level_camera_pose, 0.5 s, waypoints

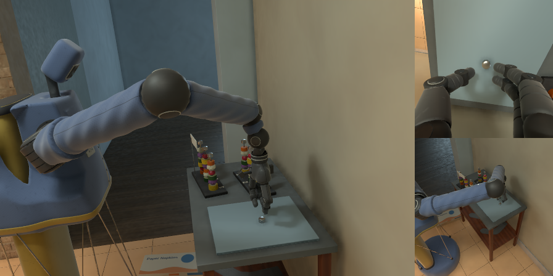R 144 647 1139, 0 100 0, -22 0 97, 38, tips 0 -31 176, 15 29 178, -15 30 178. Base. Camera 736, -3 31 95, 100 9 0
R536662535500600500478500597038t500500500i500500500m500500500 B500500500

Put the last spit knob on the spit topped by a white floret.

R536668535500600499478501598038m500501500
